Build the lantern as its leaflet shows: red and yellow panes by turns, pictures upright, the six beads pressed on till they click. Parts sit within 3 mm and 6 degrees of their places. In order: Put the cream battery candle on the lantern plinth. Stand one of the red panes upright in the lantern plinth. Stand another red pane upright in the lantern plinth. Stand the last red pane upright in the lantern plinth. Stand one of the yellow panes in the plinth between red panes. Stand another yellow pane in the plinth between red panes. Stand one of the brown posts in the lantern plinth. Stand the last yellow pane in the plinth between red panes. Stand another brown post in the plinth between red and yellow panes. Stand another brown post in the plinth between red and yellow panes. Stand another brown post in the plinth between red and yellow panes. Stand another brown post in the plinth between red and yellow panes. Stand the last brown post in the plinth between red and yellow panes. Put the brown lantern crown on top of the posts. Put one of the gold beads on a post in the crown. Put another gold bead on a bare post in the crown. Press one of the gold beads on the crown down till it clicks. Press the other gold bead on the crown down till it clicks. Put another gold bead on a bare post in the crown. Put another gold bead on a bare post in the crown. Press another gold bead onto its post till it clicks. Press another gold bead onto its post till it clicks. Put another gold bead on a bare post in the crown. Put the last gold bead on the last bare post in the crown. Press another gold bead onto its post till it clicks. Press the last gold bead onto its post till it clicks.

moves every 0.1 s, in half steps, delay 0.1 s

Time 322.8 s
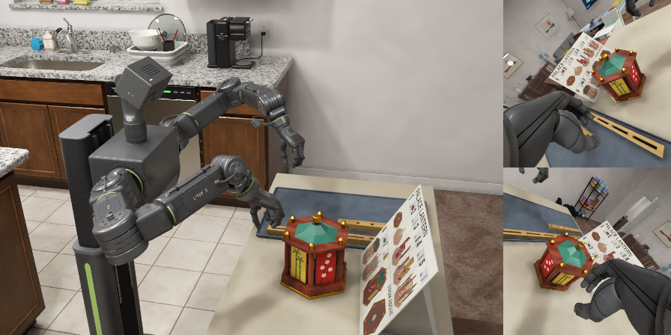C526 R509686544499600500596501529025t512521604i520558606m506558605r492534555l482533550e430659490 L530686637500600500427500569025t512479605i520442605m505442605r491466555l482467550e482654720

hold
hold
hold
hold
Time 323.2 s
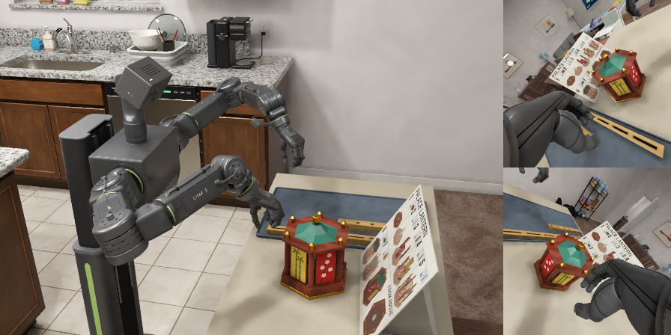C526 R509686544499600500596501529025t512521604i520558606m506558605r492534555l482533550e430659490 L530686637500600500427500569025t512479605i520442605m505442605r491466555l482467550e482654720

hold
hold
hold
hold
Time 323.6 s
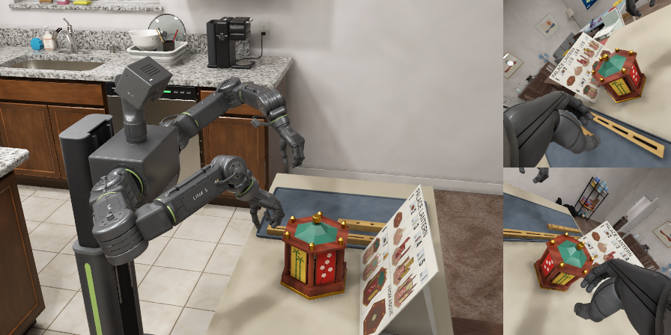C526 R509686544499600500596501529025t512521604i520558606m506558605r492534555l482533550e430659490 L530686637500600500427500569025t512479605i520442605m505442605r491466555l482467550e482654720

done
